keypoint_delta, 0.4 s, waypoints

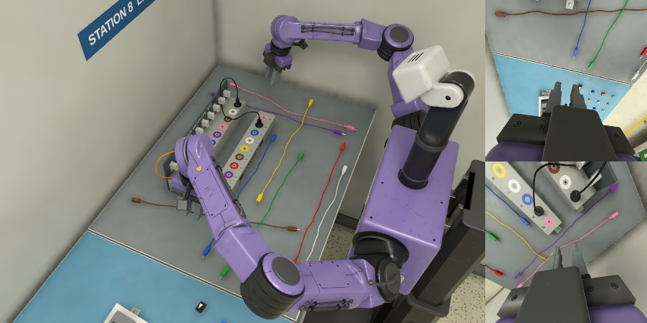R 100 969 1202, -16 99 7, -56 -15 82, 21. L -126 917 610, -11 99 -7, 91 7 -40, 21. Base. Camera 1149, 0 76 65, 100 0 0

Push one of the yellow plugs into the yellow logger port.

R553523470580484576565484564 L500500500 B500500500
